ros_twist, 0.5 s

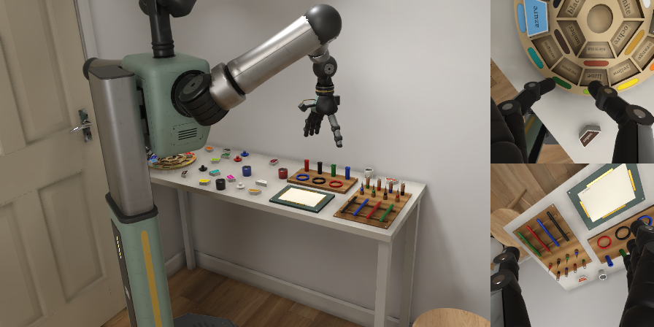R 522 -155 274, 0 0 -100, 0 100 0, 126, tips 0 -75 145, 23 74 147, 0 74 147, -23 74 147. L 198 553 65, -2 21 -98, 99 -12 -5, 39, tips 0 29 145, 23 -102 129, 0 -28 147, -23 -102 130. Base. Camera -398 -1347 797, 43 82 -38, 88 -48 -6

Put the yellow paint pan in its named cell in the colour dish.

right_twist: {linear: {x: 0.000, y: 0.000, z: 0.000}, angular: {x: 0.00, y: 0.00, z: 0.00}}
right_gripper: {position: 0.126}
right_thumb: {thumb_x: 0.000, thumb_y: 0.000, thumb_z: 0.000}
right_index: {index_x: 0.000, index_y: 0.000, index_z: 0.000}
right_middle: {middle_x: 0.000, middle_y: 0.000, middle_z: 0.000}
right_ring: {ring_x: 0.000, ring_y: 0.000, ring_z: 0.000}
left_twist: {linear: {x: 0.068, y: -0.279, z: -0.002}, angular: {x: 0.01, y: -0.02, z: 0.95}}
left_gripper: {position: 0.039}
left_thumb: {thumb_x: 0.000, thumb_y: 0.000, thumb_z: 0.000}
left_index: {index_x: 0.000, index_y: 0.000, index_z: 0.000}
left_middle: {middle_x: 0.000, middle_y: 0.000, middle_z: 0.000}
left_ring: {ring_x: 0.000, ring_y: 0.000, ring_z: 0.000}
cmd_vel: {linear: {x: 0.000, y: 0.000}, angular: {z: 0.000}}
